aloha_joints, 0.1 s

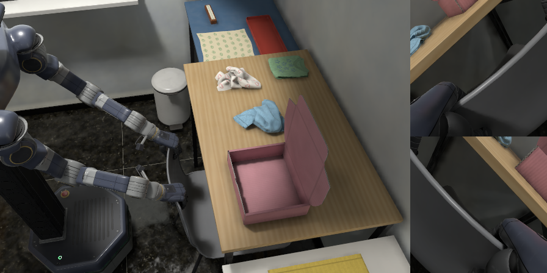R joints -33 22 61 89 8 -68 -47, 537 -256 753, 9 -2 -100, 97 22 9, 5, tips 12 28 125, 20 49 124, 5 47 121, -11 44 119, -27 49 109. L joints 9 32 -60 77 1 -58 42, 543 -35 746, 10 -6 -99, -97 24 -11, 4, tips 19 -33 125, 20 -51 124, 5 -52 124, -13 -51 122, -28 -52 110. Torso joints 542. Base. Camera 538 -956 1996, 10 62 -78, 98 -17 -1
[0.157, 0.554, -1.044, 1.341, 0.023, -1.005, 0.738, 0.04, 0.019, -0.033, 0.125, 0.020, -0.051, 0.124, 0.005, -0.052, 0.124, -0.013, -0.051, 0.122, -0.028, -0.052, 0.110, -0.569, 0.386, 1.060, 1.557, 0.141, -1.181, -0.813, 0.05, 0.012, 0.028, 0.125, 0.020, 0.049, 0.124, 0.005, 0.047, 0.121, -0.011, 0.044, 0.119, -0.027, 0.049, 0.109, 0.542, 0.000, 0.000, 0.000]

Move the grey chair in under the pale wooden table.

[0.032, 0.579, -1.029, 1.274, -0.057, -1.034, 0.865, 0.00, 0.022, -0.077, 0.101, 0.020, -0.032, 0.114, 0.005, -0.044, 0.119, -0.012, -0.045, 0.119, -0.027, -0.050, 0.109, -0.449, 0.400, 1.066, 1.501, 0.245, -1.206, -0.956, 0.00, 0.014, 0.074, 0.104, 0.019, 0.028, 0.111, 0.005, 0.039, 0.116, -0.011, 0.042, 0.117, -0.027, 0.049, 0.109, 0.542, 0.000, 0.000, 0.000]
